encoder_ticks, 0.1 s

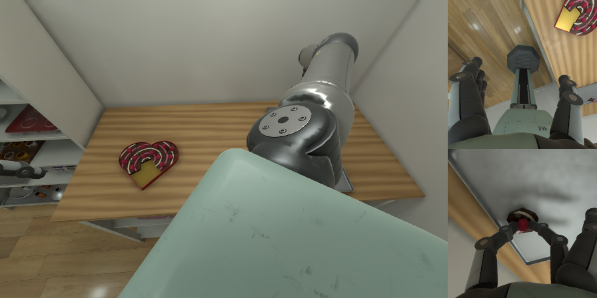R joints 59 94 -115 40 -48 41 -50, 108 -867 832, 0 1 -100, -19 98 1, 15, tips 0 -16 145, 23 100 131, 0 17 147, -23 101 131. L joints 147 19 -108 110 -73 51 -89, 408 48 1225, 0 0 -100, 0 -100 0, 126, tips 0 76 145, 23 -74 147, 0 -74 147, -23 -74 147. Torso joints 745. Base. Head -60 54. Camera 89 -66 1461, 29 -50 -81, -87 -50 0
2716,3120,743,2507,1497,2518,1484,15,0,-16,145,23,100,131,0,17,147,-23,101,131,3716,2263,821,3302,1222,2624,1032,126,0,76,145,23,-74,147,0,-74,147,-23,-74,147,745,0,0,2048,1364,2667

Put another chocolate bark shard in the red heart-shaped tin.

2715,3117,742,2503,1497,2523,1484,1,0,-12,144,23,94,136,0,8,144,-23,95,136,3717,2262,821,3301,1222,2625,1032,126,0,76,145,23,-74,147,0,-74,147,-23,-74,147,745,0,0,2048,1365,2667
